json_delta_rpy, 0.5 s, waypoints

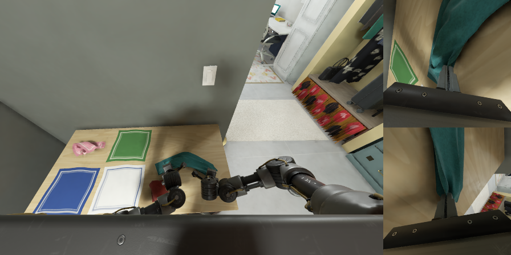R 378 -111 806, 57 -17 -81, 77 -24 59, 2. L 407 139 808, 54 24 -81, -71 -39 -59, 2. Base. Head 0 52. Camera 126 1 1591, 61 0 -79, 0 -100 0

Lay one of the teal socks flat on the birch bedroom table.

{"right": {"position": {"x": -0.5, "y": -1.6, "z": -0.1}, "rotation": {"roll": 0.0, "pitch": -0.1, "yaw": 0.0}, "grip": 0.00}, "left": {"position": {"x": -0.3, "y": -0.7, "z": 0.2}, "grip": 0.00}}
